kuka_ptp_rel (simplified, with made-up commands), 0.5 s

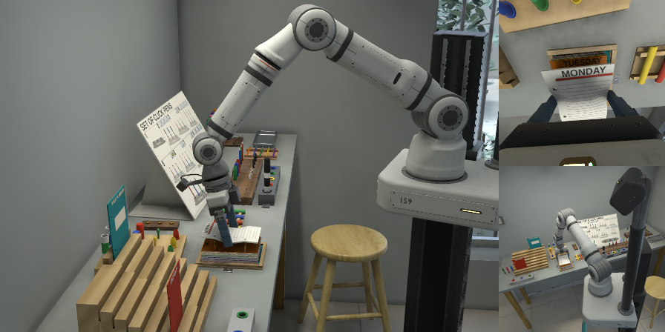R joints 53 52 93 5 49 13, 393 -418 848, -8 22 -97, -94 -35 0, 95. Torso joints 554. Base. Camera 1723 303 1531, -85 -43 -32, -45 89 0

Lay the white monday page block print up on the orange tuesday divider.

PTP_REL {A1 -0.04, A2 1.29, A3 -0.41, A4 0.08, A5 -0.87, A6 -0.07}
GRIP(94.0)
